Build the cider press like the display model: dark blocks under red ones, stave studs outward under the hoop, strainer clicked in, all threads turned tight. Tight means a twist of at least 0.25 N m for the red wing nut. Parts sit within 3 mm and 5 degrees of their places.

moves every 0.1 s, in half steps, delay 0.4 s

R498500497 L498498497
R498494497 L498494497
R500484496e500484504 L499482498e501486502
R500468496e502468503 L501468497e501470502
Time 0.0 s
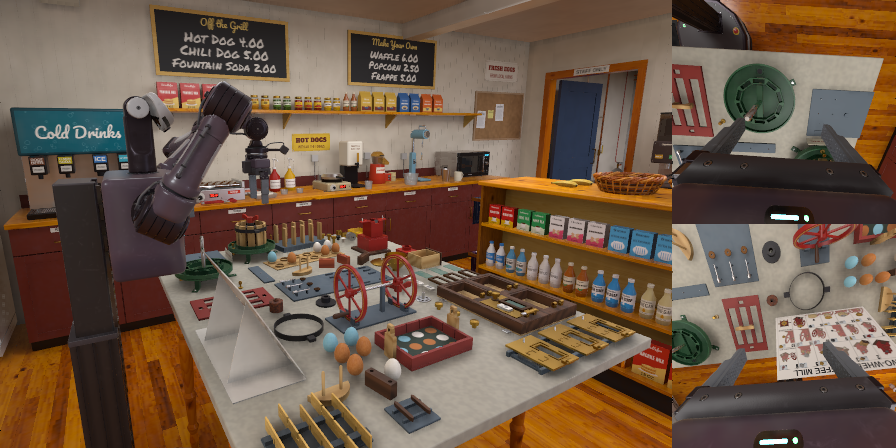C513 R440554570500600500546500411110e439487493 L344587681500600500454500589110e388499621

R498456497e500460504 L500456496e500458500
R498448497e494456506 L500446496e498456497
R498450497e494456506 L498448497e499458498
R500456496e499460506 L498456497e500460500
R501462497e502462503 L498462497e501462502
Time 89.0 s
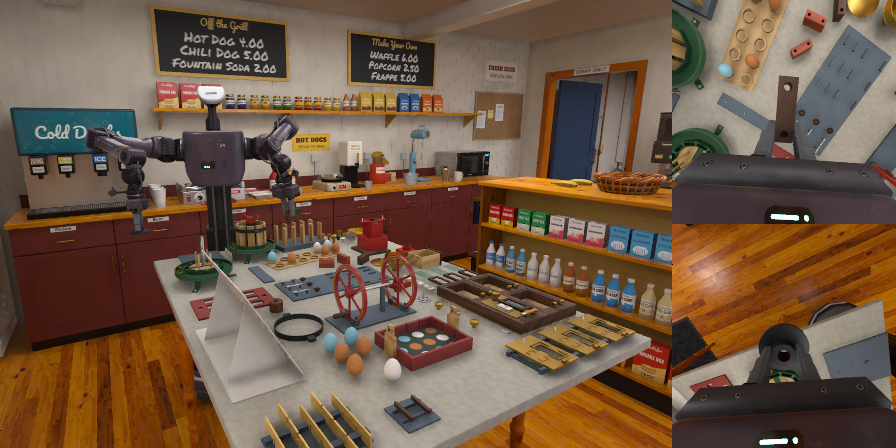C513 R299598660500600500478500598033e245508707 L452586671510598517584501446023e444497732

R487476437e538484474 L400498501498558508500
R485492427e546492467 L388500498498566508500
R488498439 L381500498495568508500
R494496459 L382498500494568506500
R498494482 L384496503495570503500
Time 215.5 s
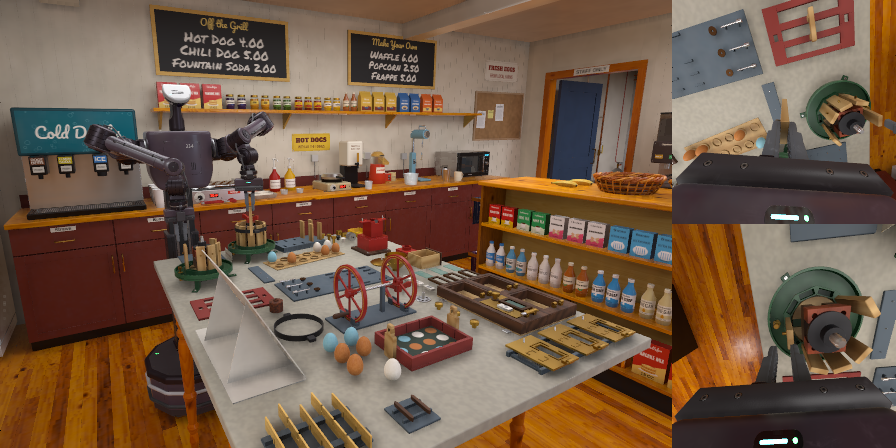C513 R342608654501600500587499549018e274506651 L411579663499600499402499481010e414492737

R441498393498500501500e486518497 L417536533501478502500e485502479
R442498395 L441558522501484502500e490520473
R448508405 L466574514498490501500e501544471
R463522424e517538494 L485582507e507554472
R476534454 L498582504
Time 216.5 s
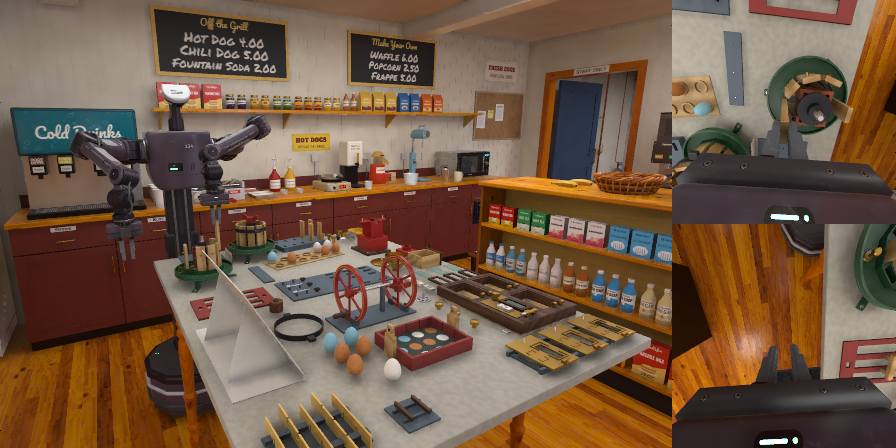C513 R314613602500600501587499549018e263513649 L374599675500600500413500450010e412498731

hold
L502498503
hold
hold
hold
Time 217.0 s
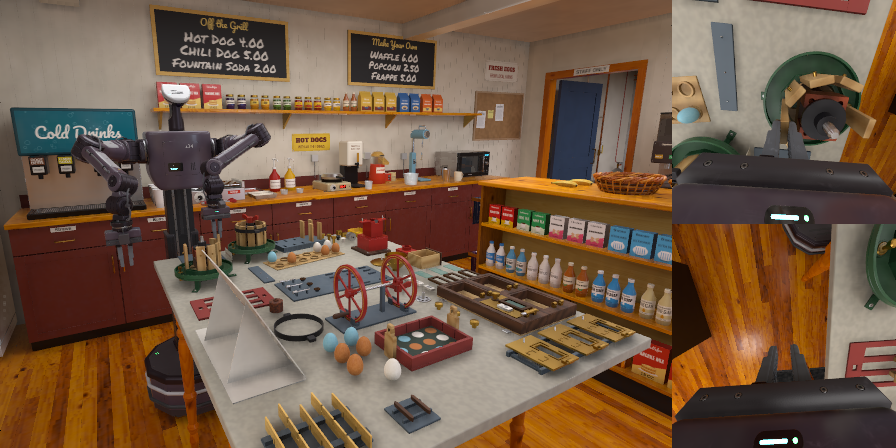C513 R313617601500600500587500549018e264515649 L374611675500600500413500450010e412505728

L499498503
hold
R501498506 L502498503
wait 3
L501506502
L502514503
L500516504
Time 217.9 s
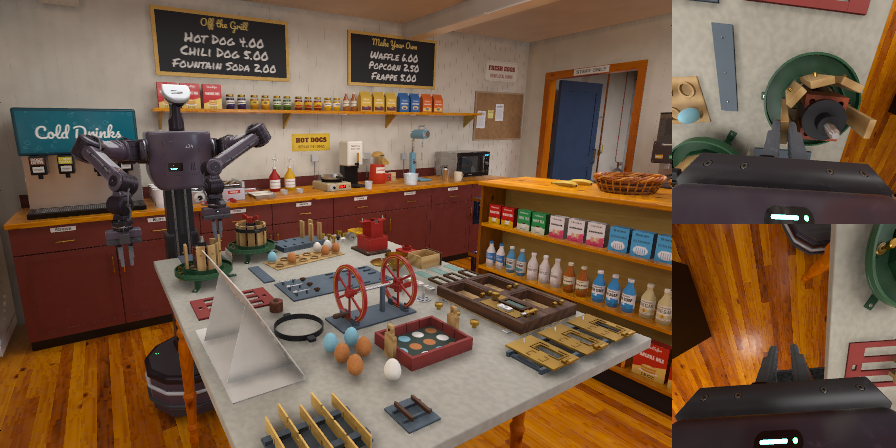C513 R314617601500600500587500549018e264515649 L374611675500600500413500450010e412505728

L499514503
L499516503
L502520503
L502520503
L500516504
hold
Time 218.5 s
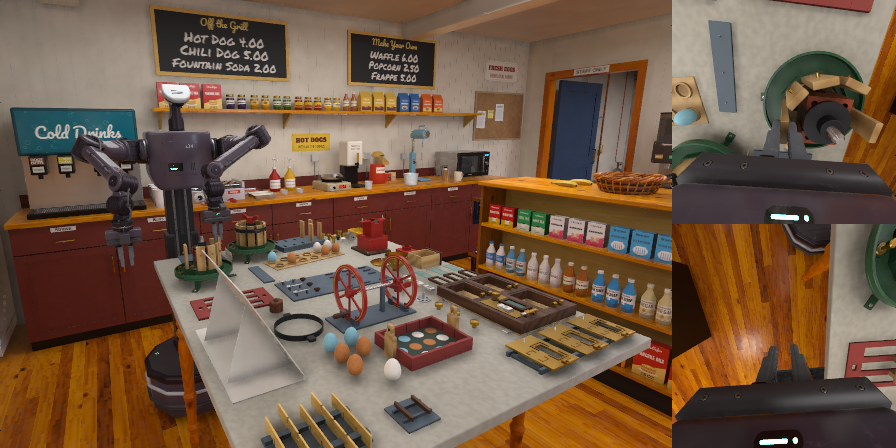C513 R314617601500600500587500549018e264515649 L374614675500600500413500450010e412507728

hold
L502502503500500500510
L502502503500500500508
R500498504
hold
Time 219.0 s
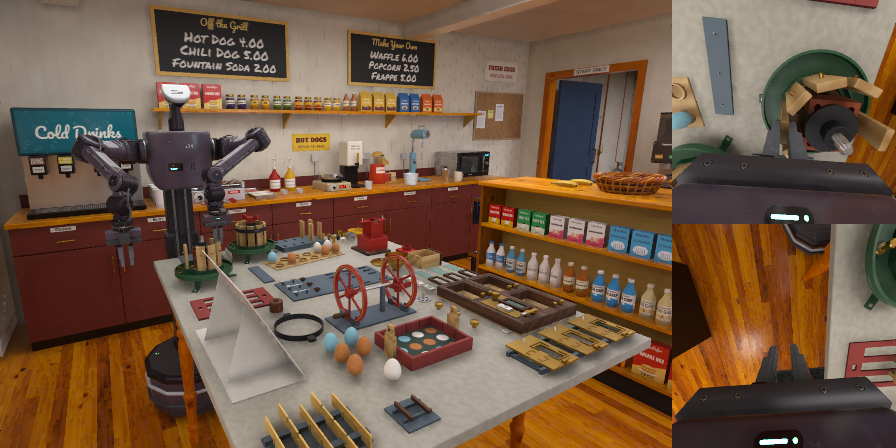C513 R314617601500600500587500549018e264515649 L374618675500600500413500450010e412509727

L499496503
L499480503
L499462503
L499446503e497468507
L499440503e500464512
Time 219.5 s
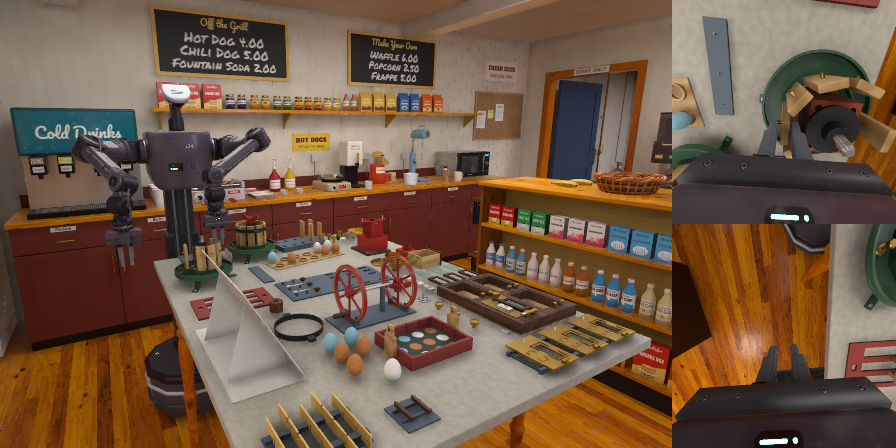C513 R314617601500600500587500549018e264515649 L374619675500600500413500450018e412510727

L501450502e498472508
L500466504
L501482502
hold
hold
